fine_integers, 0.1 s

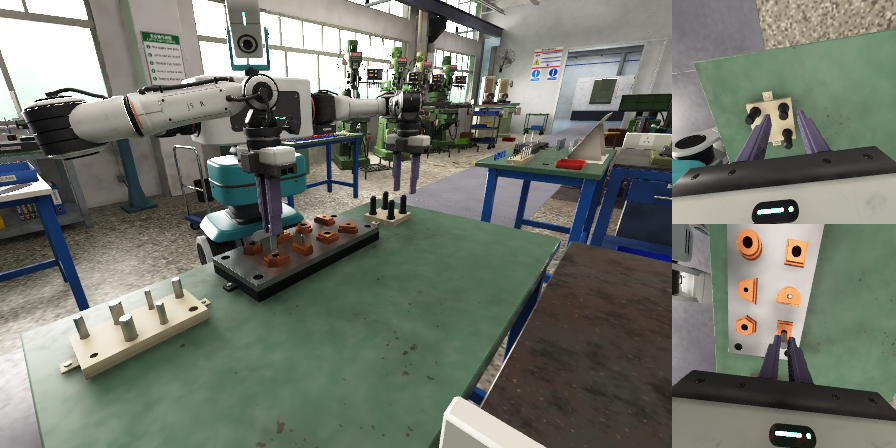R 397 -132 944, 0 0 -100, 98 18 0, 14. L 307 377 920, 0 0 -100, 98 18 0, 48. Base. Camera 966 -387 1184, -75 55 -36, 60 80 -2
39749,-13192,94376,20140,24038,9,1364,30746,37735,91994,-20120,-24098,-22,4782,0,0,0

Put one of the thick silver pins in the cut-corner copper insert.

39663,-13144,93876,20141,24058,63,36,30735,37730,91997,-20119,-24105,-13,4782,1,-2,1
